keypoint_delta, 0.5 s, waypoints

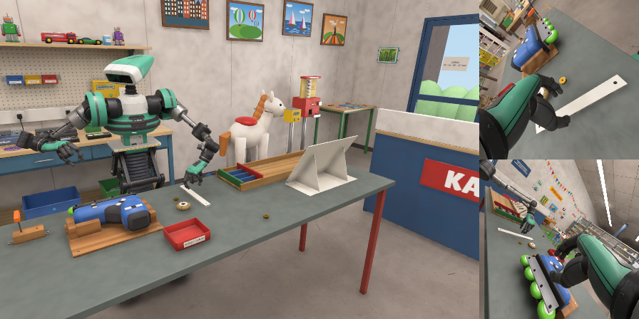R -720 454 1250, 59 81 -2, 81 -59 -2, 33, tips 15 23 124, 24 71 125, 6 71 125, -10 40 66, -21 39 60. L -225 631 1406, 0 100 0, 81 0 59, 50, tips 15 -14 124, 24 -79 125, 7 -80 125, -10 -41 66, -21 -39 59. Base. Camera 697, 1 33 94, 100 -2 0

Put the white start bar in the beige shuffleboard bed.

R500500500497503500504497500t500500500m500500500r500500499l500500500 L499552502497500499505500503t500500500i500500500r500500499l499500499 B500500500
